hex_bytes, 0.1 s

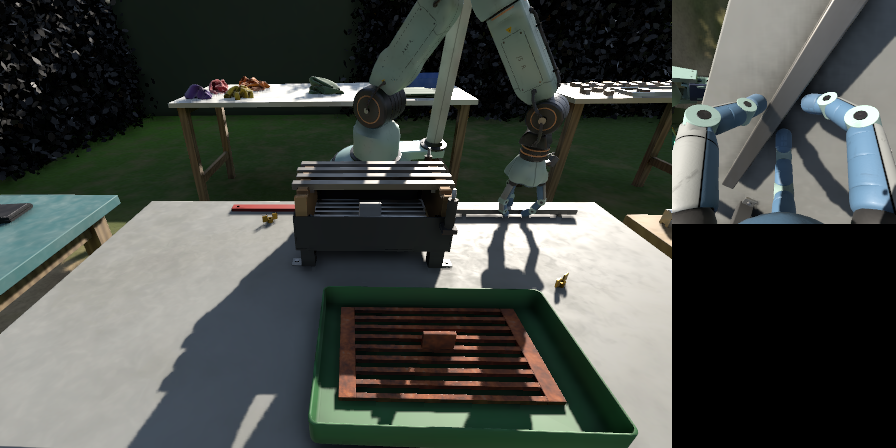R 459 425 803, 1 99 14, -5 14 -99, 38, tips 0 -27 147, 24 14 147, -23 13 147. Base. Camera 451, -1 50 87, 100 2 0

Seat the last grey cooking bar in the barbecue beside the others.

800807824800800800BB8800800800800800800800800800800800800
